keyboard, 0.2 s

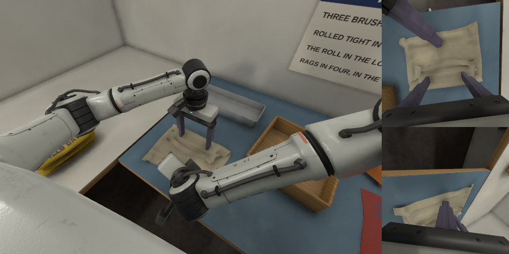R -40 495 281, -15 73 66, -71 -55 44, 0. L 14 486 378, 1 100 0, -84 1 54, 100. Base. Head 25 48. Camera 517, 0 74 67, 100 0 0

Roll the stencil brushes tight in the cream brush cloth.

R> d1 f1 w1
